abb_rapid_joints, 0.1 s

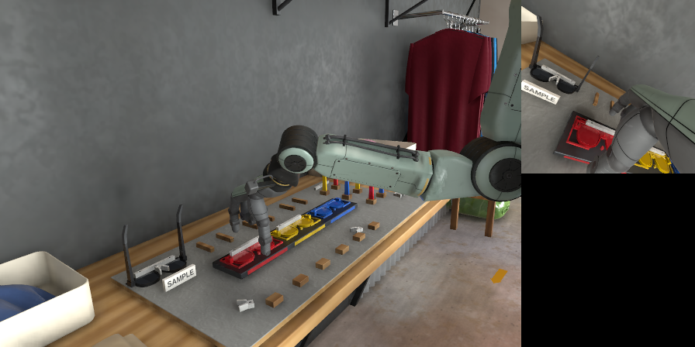R joints -55 5 99 -31 -72 47, 462 379 78, 11 3 -99, 98 15 11, 67, tips 20 -3 149, 19 114 150, 8 53 89, -13 48 79. Torso joints 758. Base. Camera -265 715 436, 86 -44 -26, -47 -88 -5
MoveAbsJ [-54.6,4.8,98.6,-30.8,-72.4,47.3], vmax, fine, tool0;
g_MoveTo 67.0;
Set_thumb [19.8,-3.0,148.8];
Set_index [19.4,113.5,149.7];
Set_middle [8.3,52.7,89.1];
Set_ring [-13.4,48.3,79.3];
Set_torso [757.5];
Set_base [0.0,0.0,0.0];

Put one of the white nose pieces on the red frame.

MoveAbsJ [-61.6,6.5,96.2,-35.9,-79.9,58.9], vmax, fine, tool0;
g_MoveTo 54.0;
Set_thumb [19.8,6.9,148.8];
Set_index [19.4,103.6,149.7];
Set_middle [8.3,52.9,88.7];
Set_ring [-13.7,49.0,78.9];
Set_base [0.2,0.0,0.0];
